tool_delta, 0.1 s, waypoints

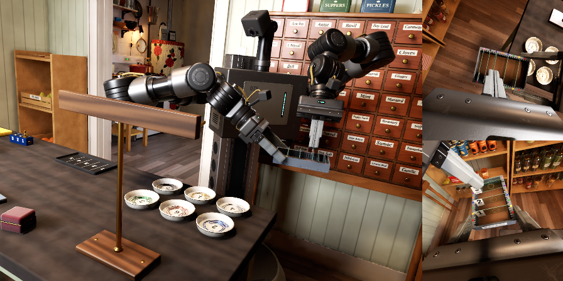R 205 210 752, 78 58 -25, -31 0 -95, 86. L 283 178 748, -14 88 -45, -95 0 30, 0. Camera 378, 2 25 97, 100 -10 0

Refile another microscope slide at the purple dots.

R500500500500501500490 L497501509500496500503
